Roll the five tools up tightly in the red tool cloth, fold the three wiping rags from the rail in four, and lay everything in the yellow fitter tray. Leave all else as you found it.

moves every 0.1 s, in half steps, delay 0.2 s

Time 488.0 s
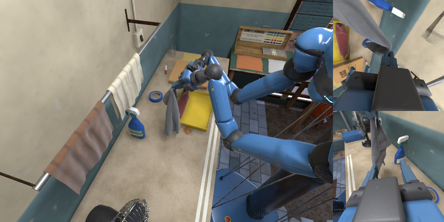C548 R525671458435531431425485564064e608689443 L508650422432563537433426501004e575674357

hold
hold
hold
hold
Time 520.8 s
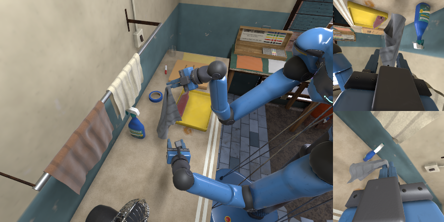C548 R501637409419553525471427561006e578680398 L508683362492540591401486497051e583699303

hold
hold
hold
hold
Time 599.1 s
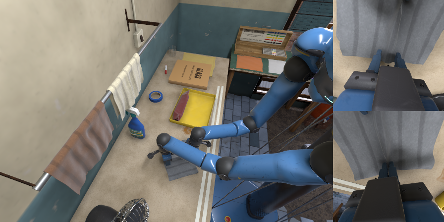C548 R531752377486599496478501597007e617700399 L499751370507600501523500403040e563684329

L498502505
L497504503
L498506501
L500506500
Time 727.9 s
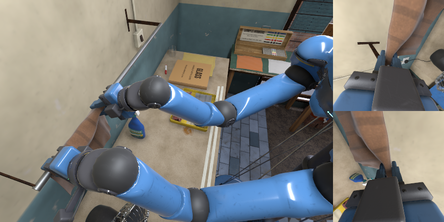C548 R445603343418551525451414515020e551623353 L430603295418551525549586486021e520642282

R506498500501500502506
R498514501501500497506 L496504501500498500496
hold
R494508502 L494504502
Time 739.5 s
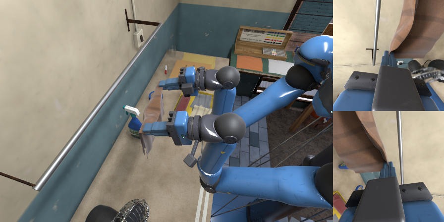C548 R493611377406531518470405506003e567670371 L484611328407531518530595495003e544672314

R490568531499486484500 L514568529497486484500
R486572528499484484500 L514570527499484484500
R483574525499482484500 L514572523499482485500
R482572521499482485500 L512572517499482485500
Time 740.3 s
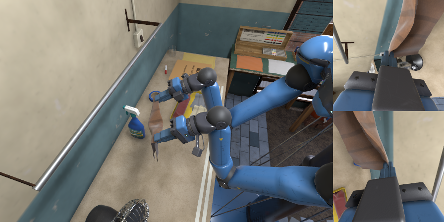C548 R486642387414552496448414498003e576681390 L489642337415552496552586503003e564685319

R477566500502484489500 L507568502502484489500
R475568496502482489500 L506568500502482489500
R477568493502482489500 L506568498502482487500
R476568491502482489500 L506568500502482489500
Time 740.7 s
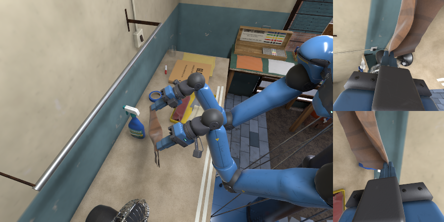C548 R481657387421560486441420489003e578684393 L491657337421559486558580511003e570689317

R478566491503484490500 L506566500502484489500
R480562490503484490500 L506562500503484490500
R482558489503486490500 L506558498503486490500
R483552489504486492500 L506554498503486490500
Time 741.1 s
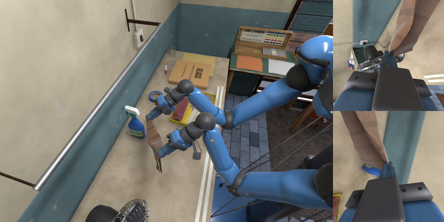C548 R476672385429566477437425479003e579684394 L492672337429566477563575520003e574692314

R487550488504486492500 L508554497504486492500
R490550489502488493500 L508552497504488492500
R491552486502488493500 L508550497506488492500
R491552486504488492500 L509552495506488492500
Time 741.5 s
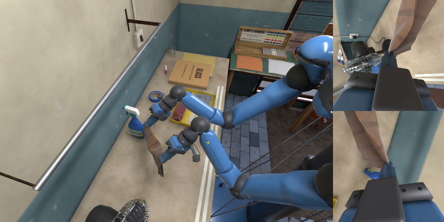C548 R473684383435571472435429471003e579684394 L493684337435571471565571528003e577694312

R488550485504488492500 L509550495504490492500
R490548484504490494500 L507548495504490492500
R491544486504490494500 L506544494504490494500
R492540488504490494500 L508540493502490495500
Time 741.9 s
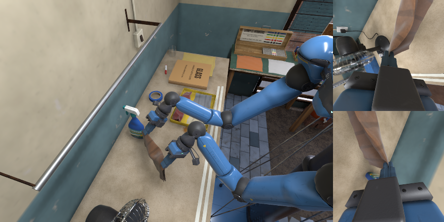C548 R470694380442575468434433464003e578683394 L495694336441575469566566535003e578695310

R494534489502492495500 L507534495502492495500
R495528491503494497500 L506528498502494495500
R495520493501496497500 L504520499503494497500
R498512494501496497500 L503512497
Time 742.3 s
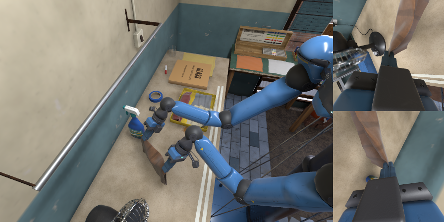C548 R468704377447578466435437458003e576682393 L496704335447578467566562542003e580696308

L501506497
hold
hold
hold
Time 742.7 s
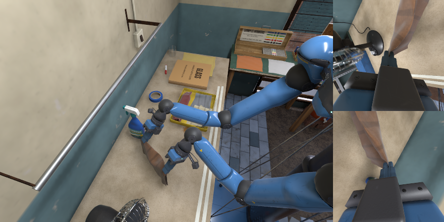C548 R468705376449579466435438456003e575681392 L496706334448579466566562543003e580696308

hold
R500500500
hold
R499500498
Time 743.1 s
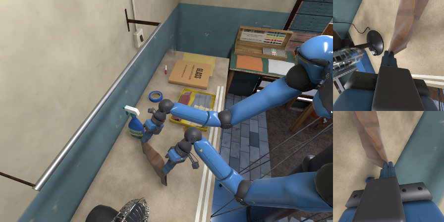C548 R468706376449579466435438456003e575681392 L496706334448579466566562543003e580696308

hold
hold
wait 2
R506502504500502500500 L503502503
R510506509 L506508506500502500500
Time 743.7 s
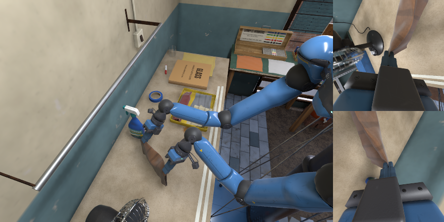C548 R468706376449579466435438456003e575681392 L496706334448579466566562543003e580696308

R514514516500504500500 L510514511
R520518521500504500500 L514518516500504500500
R524522526500504500500 L518520521500506500500
R526524527502504499500 L519524523
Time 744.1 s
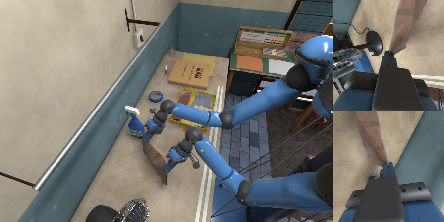C548 R471708379448578467434438458003e578684393 L498709337448579467566562542003e582697307

R528524526502504499500 L521524523499502498500
R528524524 L520522521
R527522522500502500500 L521522518502502499500
R528520520 L523522517
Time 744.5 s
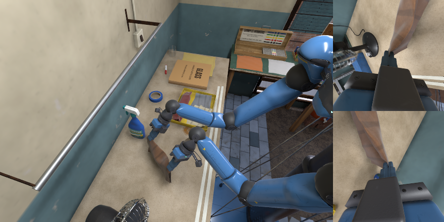C548 R477714385447579469432439460003e585688395 L502714342447579468568562540003e585698307

R529520517 L527520518
R532520519 L532520519
R532520519 L534520518
R531522517 L534520518
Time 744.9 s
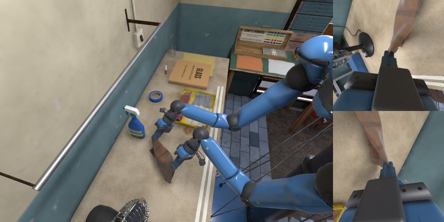C548 R483718389447579469432438460003e591692396 L508719346447579469568561540003e588699306

R534524518 L534522518
R534524518 L534524518
R534526518 L534526520
R533528520 L534528520
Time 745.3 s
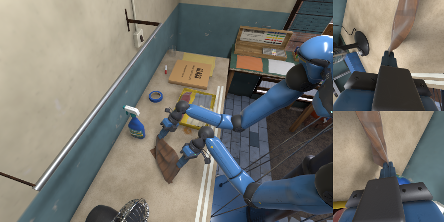C548 R491724393447579469432438460003e598695396 L516724350447579469568562540003e592699305

R533528520499500498500 L534530520
R534532520 L534532520501500497500
R534534520501500497500 L534532520
R534532518 L534532518
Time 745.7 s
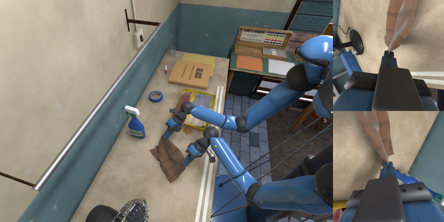C548 R498730398447579469432439460003e605698397 L524730354447579469568561540003e594700305

R531530517 L529530517
R527528516502500499500 L527528516501500497500
R524526515 L524526515
R521526512 L522526514
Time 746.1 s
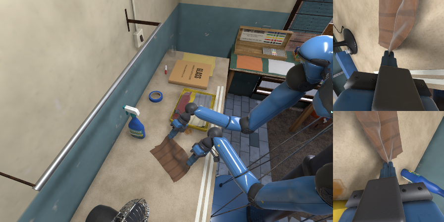C548 R505737402448580470431440460003e611700396 L530737358448580469569560540003e596700305

R521526512501500497500 L521526512502500499500
R521526512 L521526512
R521526512 L521524512501500497500
R518524511 L518522511
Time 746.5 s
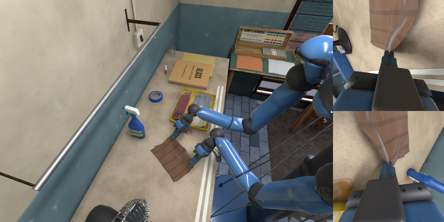C548 R509743405449580470430441459003e615701396 L535743361448580470569560541003e597700306

R516520509 L516520509
R513516508501500497500 L513518506
R508512506 L508512506
R505508502 L506506504
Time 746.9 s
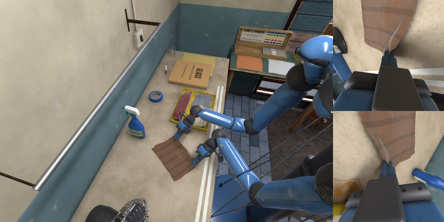C548 R513748407449581470430441459003e618701396 L539748363449581470569559541003e598700306

L503502501
hold
hold
L500500500
R500500500500500500510 L500500500500500500510
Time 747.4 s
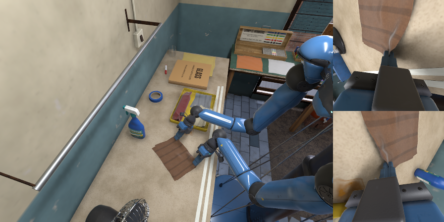C548 R514749407449581471430441459003e618701396 L539749364449581470569559541003e598700307

R500500500500500500507 L500500500500500500507
R502498499500500500516 L503498501502500499516
hold
R503498501501498502525 L503498501500500500520
hold
R503498501500500500528 L503498501500500500516
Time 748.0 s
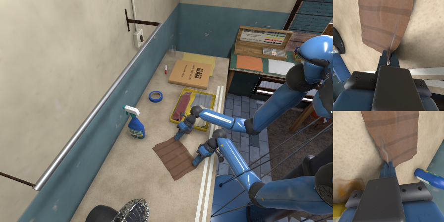C548 R514749407449581470430441459003e619701396 L540749364449581470570559541015e598700306

R505492502 L508494504501502497500
R508486506501502497503 L510488505502502495503
R513478506504502494500 L513480508504502494500
R515472506506502492503 L516476509504502494500
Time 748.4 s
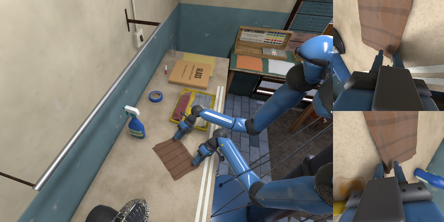C548 R515747408449581471430442459033e619701395 L541747365451582471571557541034e598700306

R514474504503504490500 L513476506504504492500
R514478504503506490500 L508478506504506492504
R511482500504506492500 L503482501504506492500
R507484495502508493500 L497484497503508490500
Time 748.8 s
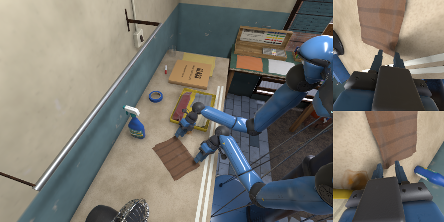C548 R518742409454585475425448459036e619701395 L544742366454585476575552541038e598700306

R504486492501512491500 L490484495503512490500
R504488492500516489503 L485486494503516490500
R504488492500520489500 L480486492503520490500
R501488491502522489504 L476486491502522489503
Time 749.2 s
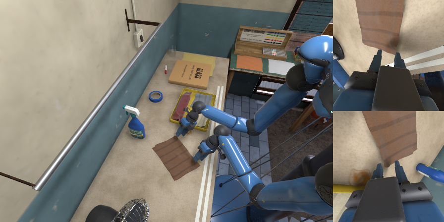C548 R520739408458589480418454466036e619701395 L542739365459589482582545535038e598701304

R502488489502524487500 L474486492502524489500
R502488487500526487500 L472486493505526490500
R502490487500528489500 L470488492505528490500
R502492487502530489500 L468490492502530489504
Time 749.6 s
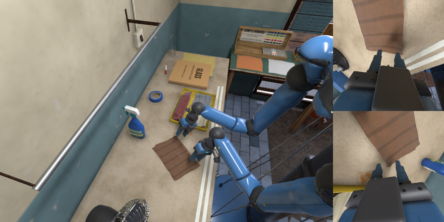C548 R520736405463592488409462482040e617701394 L536736364464593492591537519038e596701302

R500492487500530487500 L468490492502530489500
R500494487500528487503 L466490495502530489505
R502496487500528487500 L467492497500530489500
R502496487500528487504 L470494498501530491500
